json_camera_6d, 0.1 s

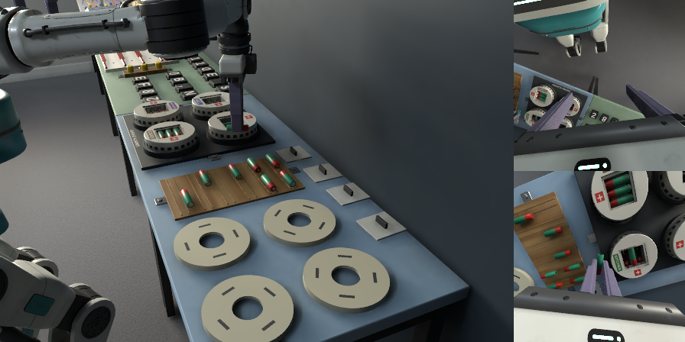R -44 -107 1006, 2 86 51, 7 -51 86, 13. L -520 -373 1049, 2 86 51, -81 -28 52, 128. Base. Camera 483, -2 -86 -51
{"right": {"position": [-0.044, -0.107, 1.006], "rotation": [-0.997, -0.025, 0.072, 0.074, -0.507, 0.859], "gripper": 0.013}, "left": {"position": [-0.520, -0.373, 1.049], "rotation": [-0.588, 0.421, -0.691, -0.809, -0.282, 0.516], "gripper": 0.128}, "base": [0.000, 0.000, 0.000]}

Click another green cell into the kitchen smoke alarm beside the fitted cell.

{"right": {"position": [-0.048, -0.120, 1.028], "rotation": [-0.996, 0.066, -0.067, -0.091, -0.507, 0.857], "gripper": 0.000}, "left": {"position": [-0.520, -0.373, 1.049], "rotation": [-0.588, 0.420, -0.691, -0.809, -0.282, 0.516], "gripper": 0.128}, "base": [0.000, 0.000, 0.000]}
